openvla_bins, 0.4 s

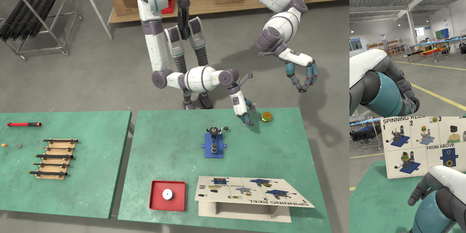R 414 4 1061, 72 50 49, -30 85 -43, 39, tips 22 17 153, 21 99 154, 8 54 93. L 557 -137 872, 35 86 37, -69 -3 72, 4, tips 21 -46 153, 30 -69 155, 6 -73 154. Base. Camera 1098, -16 -49 -86

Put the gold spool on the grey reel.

165 104 157 126 119 113 84 128 128 128 128 128 128 128 128 128 128 128 128 128 128 128 0 128 128 128 128 128 128 128 128 128 128 128 128
